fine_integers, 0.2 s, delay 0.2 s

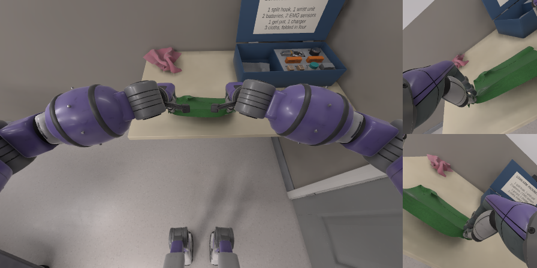R 512 -99 865, 14 -1 -99, 99 1 14, 0, tips 15 36 125, 21 49 125, 5 52 126, -13 47 122. L 509 103 865, 14 0 -99, -99 -1 -14, 0, tips 16 -38 125, 22 -50 126, 4 -49 125, -12 -47 122. Base. Head 0 60. Camera 156 0 1287, 50 0 -87, 0 -100 0
51202,-9867,86457,21384,21523,1443,0,1506,3631,12520,2073,4895,12510,452,5155,12551,-1252,4725,12182,50908,10284,86501,-21571,21404,-1510,0,1584,-3836,12484,2243,-5027,12562,368,-4869,12498,-1248,-4681,12202,0,0,0,-11,10487

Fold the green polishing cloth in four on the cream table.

49672,-9848,92879,20806,20941,2552,0,1719,5800,11741,2019,3963,12140,474,4584,12270,-1250,4771,12177,49555,10212,92926,-21004,20840,-2571,0,1656,-5816,11717,1940,-3830,12035,467,-4440,12266,-1248,-4674,12203,-16,2,0,-13,10487
